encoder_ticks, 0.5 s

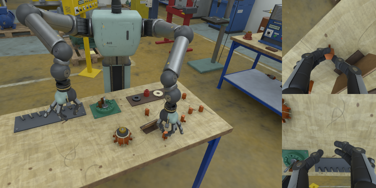R joints 120 34 -130 92 -67 23 -149, 585 -270 157, 0 -1 -100, 37 -93 1, 30, tips 0 -24 145, 23 22 146, 0 23 146, -23 102 130. L joints 103 18 -133 67 -57 25 -156, 657 210 52, 1 0 -100, -47 -88 0, 12, tips 0 15 145, 23 -5 146, 0 -15 146, -23 -81 144. Torso joints 747. Base. Camera 1311 -75 771, -80 17 -57, 17 98 5
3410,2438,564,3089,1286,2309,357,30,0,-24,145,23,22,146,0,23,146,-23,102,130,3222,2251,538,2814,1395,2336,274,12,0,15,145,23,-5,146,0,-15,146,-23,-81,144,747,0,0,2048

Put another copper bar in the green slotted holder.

3410,2438,564,3089,1286,2309,357,29,0,-25,145,23,22,146,0,23,146,-23,102,129,3323,2264,560,2867,1325,2381,283,0,0,0,138,23,0,143,0,2,138,-23,-79,144,747,0,0,2048
